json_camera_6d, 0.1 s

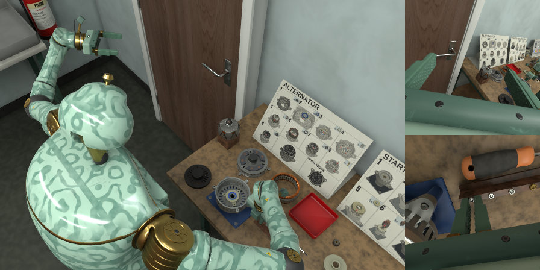R 214 312 1309, 4 60 80, 65 59 -48, 8. L -336 -357 1383, 99 5 11, 4 72 -69, 110. Base. Camera 1283, -3 -60 -80
{"right": {"position": [0.214, 0.312, 1.309], "rotation": [0.760, -0.536, 0.367, 0.649, 0.591, -0.479], "gripper": 0.008}, "left": {"position": [-0.336, -0.357, 1.383], "rotation": [0.117, -0.693, -0.711, 0.038, 0.719, -0.694], "gripper": 0.110}, "base": [0.000, 0.000, 0.000]}

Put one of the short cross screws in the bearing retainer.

{"right": {"position": [0.214, 0.309, 1.305], "rotation": [0.760, -0.537, 0.366, 0.649, 0.591, -0.480], "gripper": 0.000}, "left": {"position": [-0.336, -0.357, 1.383], "rotation": [0.117, -0.693, -0.711, 0.038, 0.719, -0.694], "gripper": 0.110}, "base": [0.000, 0.000, 0.000]}
